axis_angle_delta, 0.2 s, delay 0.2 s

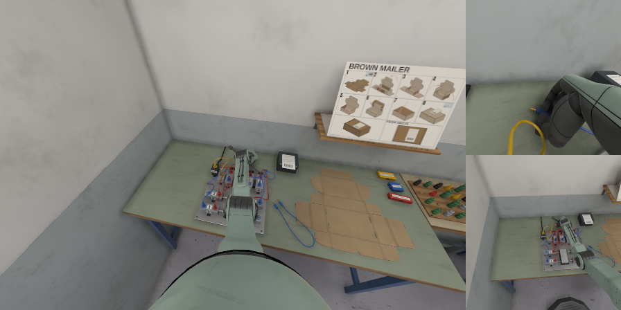R 863 14 0, 23 25 -94, 73 -68 0, 0, tips 22 42 129, 25 66 131, 8 53 78, -13 50 70. Base. Head 7 46. Camera 110 9 835, 69 8 -72, 11 -99 0

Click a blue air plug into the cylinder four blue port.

position: -0.4 -3.5 5.3; rotation: -0.91 0.31 0.28 3.1; gripper: 0.0; thumb: 0.3 2.0 -1.1; index: 0.3 -1.9 -1.2; middle: 0.0 0.2 -0.3; ring: 0.0 0.1 -0.3
base: 0.0 0.0 0.0
